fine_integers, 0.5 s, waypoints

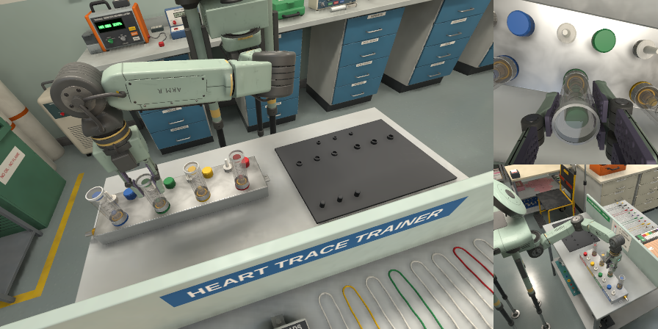R 647 -356 136, 0 0 -100, -18 98 0, 35. Base. Camera 1040 -175 521, -69 11 -71, 26 96 -11
64737,-35634,13589,2882,-31248,-14,3467,0,0,0

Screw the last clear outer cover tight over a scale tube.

64842,-35627,13576,-12446,-28820,22,2718,-13,-16,0
